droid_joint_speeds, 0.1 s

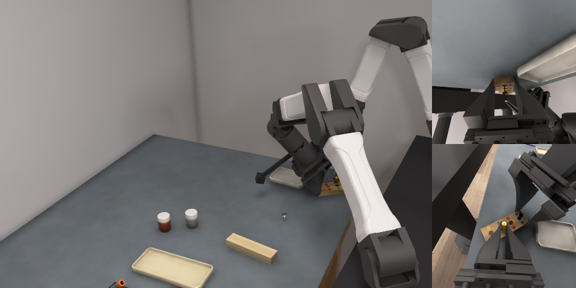R joints 3 25 139 19 37 86, 300 -124 41, -7 80 -60, 100 9 1, 9. L joints 44 55 63 67 52 -98, 346 -75 14, -48 -39 -79, 64 -77 -1, 39. Camera -38 955 703, 50 -74 -45, -84 -54 -5

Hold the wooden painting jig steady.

[0.00, 0.00, 0.00, 0.00, 0.00, 0.00, 1.00, 0.00, 0.00, 0.00, 0.00, 0.00, 0.00, 0.52]
